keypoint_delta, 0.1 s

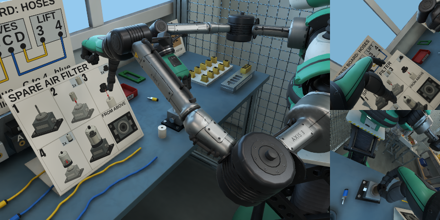R 43 508 846, -2 100 1, 62 2 -79, 14, tips 17 31 124, 24 60 125, 7 62 125, -10 42 56, -22 42 51. L -172 336 681, -34 90 26, 47 40 -79, 96, tips 15 12 123, 24 -105 124, 6 -106 125, -10 -40 67, -22 -39 60. Base. Camera 627, -1 56 83, 100 1 0

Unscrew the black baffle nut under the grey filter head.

R498497498509501490495501515t500520493i498490497m499489495r499501500l500500500 L500500500500501500500501500t500500500m500500500r500500500l501500500 B500500500
